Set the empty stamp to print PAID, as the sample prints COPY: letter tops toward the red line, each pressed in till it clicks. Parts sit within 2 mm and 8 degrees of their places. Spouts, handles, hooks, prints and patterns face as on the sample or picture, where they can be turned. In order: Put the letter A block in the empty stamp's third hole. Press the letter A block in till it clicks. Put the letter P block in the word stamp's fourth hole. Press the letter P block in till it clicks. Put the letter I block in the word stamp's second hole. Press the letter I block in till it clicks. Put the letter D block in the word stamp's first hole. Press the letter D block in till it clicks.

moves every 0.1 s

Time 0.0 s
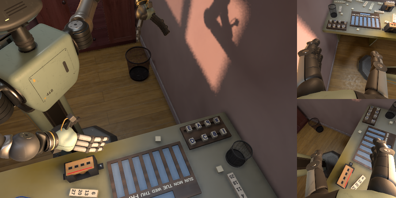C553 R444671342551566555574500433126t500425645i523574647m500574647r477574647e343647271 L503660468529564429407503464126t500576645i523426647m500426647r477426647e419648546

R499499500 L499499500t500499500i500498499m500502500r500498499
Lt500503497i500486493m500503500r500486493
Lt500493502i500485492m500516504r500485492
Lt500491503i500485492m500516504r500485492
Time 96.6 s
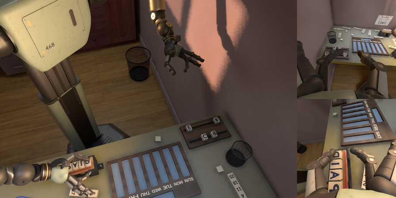C553 R436715324577556528529508405037t500462646i523603628m500516647r477603628e317655337 L536674422529531409405500470038t500539645i523397628m500483647r477397628e502588526

R498514498t500509497
R498507498t500508497
R495493498t500506498
R488480497494500500500t500504499
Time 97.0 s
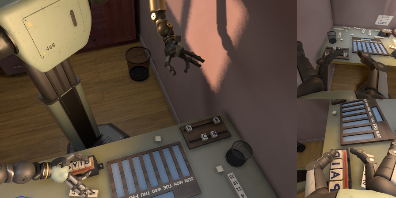C553 R436715324576559526528506404033t500466643i523603628m500516647r477603628e316654337 L537674421529532410405500470038t500539645i523397628m500483647r477397628e502588526

R474475498496500498500t500498501
R459481499497500497500t500495502
R450488498498499497500t500494502
R449493496499499497500
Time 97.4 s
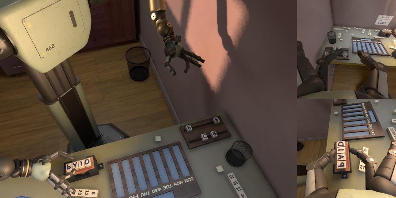C553 R420706322578558524528501404035t500463645i523603628m500516647r477603628e304642344 L536673421529531409405500470038t500539645i523397628m500483647r477397628e502588526

R450496494e484485531
R452498494500500498500e493500538
R454498496500500498500e498505535
R459498497500499498500e500506527
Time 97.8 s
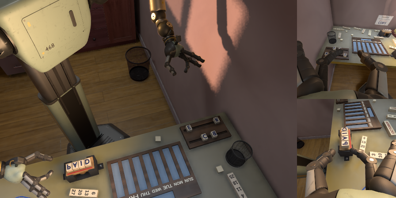C553 R399705320580556523528500404037t500461645i523603628m500516647r477603628e300639359 L536674421529532410405500470038t500539645i523397628m500483647r477397628e502588526

R472499498e502505515
R483500498501500499500e502504508
R492500499
hold
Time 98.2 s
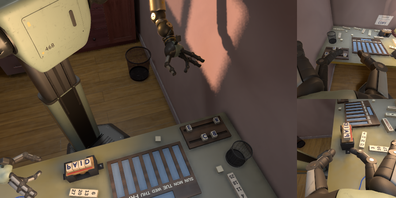C553 R391705319581554524528500404038t500461645i523603628m500516647r477603628e300640363 L536674421529532410405500470038t500539645i523397628m500483647r477397628e502588526

hold
hold
hold
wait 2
R500501500
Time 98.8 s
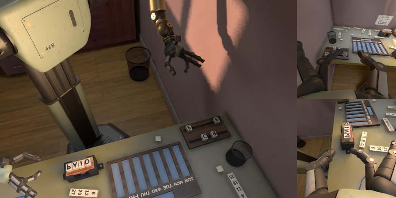C553 R391705319580554524529500404038t500461645i523603628m500516647r477603628e300640363 L536674421529532410405500470038t500539645i523397628m500483647r477397628e502588526

hold
hold
hold
hold
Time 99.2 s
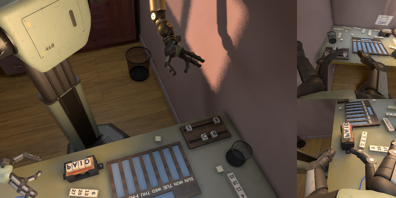C553 R391705319580554524529500404038t500461645i523603628m500516647r477603628e300640363 L536674421529532410405500470038t500539645i523397628m500483647r477397628e502588526

hold
hold
hold
hold
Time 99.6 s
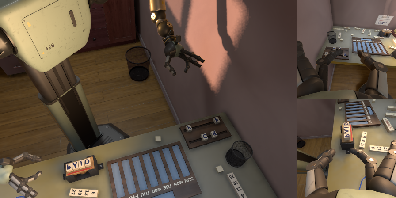C553 R391705319580554524529500404038t500461645i523603628m500516647r477603628e300640363 L536674421529532410405500470038t500539645i523397628m500483647r477397628e502588526

done
